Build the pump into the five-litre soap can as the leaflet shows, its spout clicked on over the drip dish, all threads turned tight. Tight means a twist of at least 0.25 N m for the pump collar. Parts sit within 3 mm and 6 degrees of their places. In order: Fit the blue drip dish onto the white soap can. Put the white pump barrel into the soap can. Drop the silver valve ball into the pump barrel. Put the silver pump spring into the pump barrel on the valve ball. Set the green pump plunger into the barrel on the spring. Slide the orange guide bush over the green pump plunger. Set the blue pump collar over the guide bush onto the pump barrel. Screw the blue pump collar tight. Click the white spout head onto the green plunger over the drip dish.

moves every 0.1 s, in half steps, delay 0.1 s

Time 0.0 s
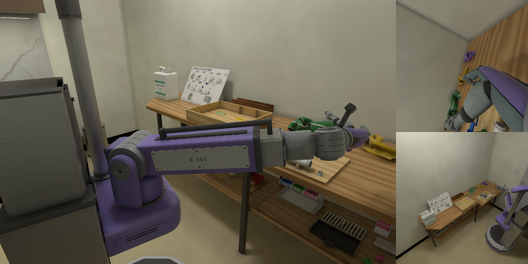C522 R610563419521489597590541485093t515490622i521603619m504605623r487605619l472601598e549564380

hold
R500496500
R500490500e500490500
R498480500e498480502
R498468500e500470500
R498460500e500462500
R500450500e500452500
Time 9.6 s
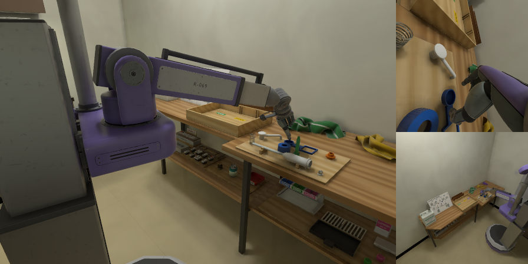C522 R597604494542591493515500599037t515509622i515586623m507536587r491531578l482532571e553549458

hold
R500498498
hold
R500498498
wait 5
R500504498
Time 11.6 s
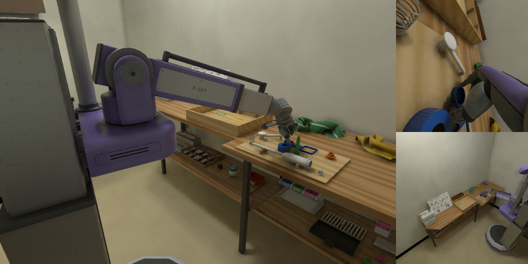C522 R599613494542591493515500599032t515512622i516582623m507536587r491531578l482532571e556558458

Rt500509500i500492500
Rt500504499i500498500m500500499r500500499l501500499
Rt501514497i501487498m500499496r500499496l501500497
Rt502521494i502479496m500498496l502499496
Rt502522494i502478496m500498496r500499496l502499496
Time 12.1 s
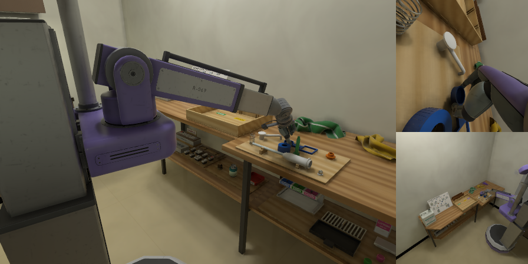C522 R599613494542591493515500599019t515520621i516574623m507535584r492531576l482532569e556558458

R500494498t502522494i502478496m500498496r500499496l502500496
R500486498m500498496r500499496l502500496
R500470498m500499496r500499496l501500496
R498454498m500499496r500499496l501499496
R498442498m500499496r500499496l501500496
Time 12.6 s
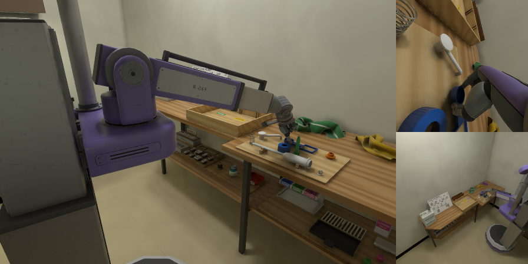C522 R599610494542591493516500599017t515521622i515573623m507533578r492529571l483531562e556556458

R500440498m500499496r500499496l501500497
R500456498m500499496r500499496l501500497
R500476498
Rm500500497r500500497l500501499
hold
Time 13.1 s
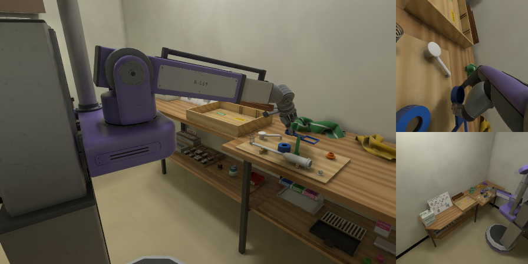C522 R599600494542591493515500599016t515521622i515573623m507531573r492528566l484530557e556547458

hold
R490494504500496498500t501522494m500501498r500501498
R478488514500494498500
R458478530500488500500
R438470544500482500500
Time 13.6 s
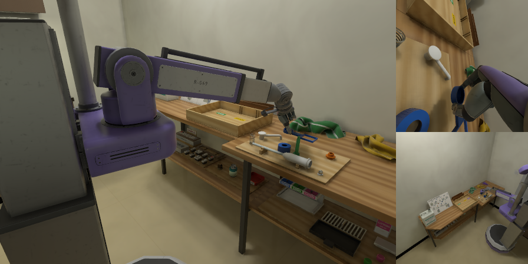C522 R597598496543590494513500599017t515521622i515573623m507532570r492529564l483531557e554546459

R414460561500476500500
R398454571500472500500
R390450577500468500500
R388452579502466500500
R386452581502466500500
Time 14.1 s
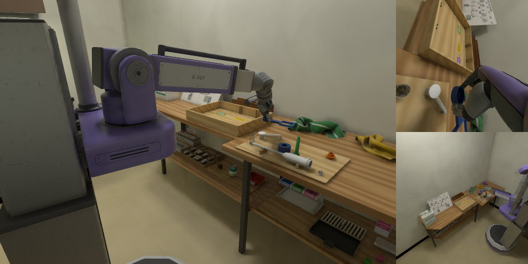C522 R574588513543590503490501600017t514521622i515573623m507533570r492529564l483531557e540538468

R388454581502464500500
R388456581502464500500
R387456583502464500500
R387456583502464500500
R387456583502462500500
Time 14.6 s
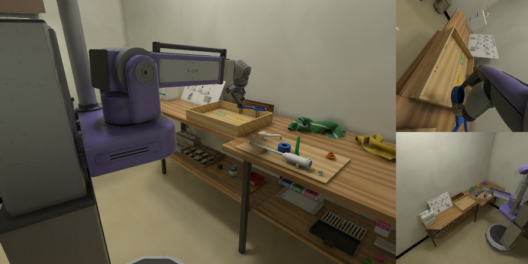C522 R546577534541590517462501592017t514521622i515573623m507533570r492529564l483531557e524529482

R387456583502462500500
R389456583502462500500
R387456583502462500500
R387456583504464500500
R387456583504464500500
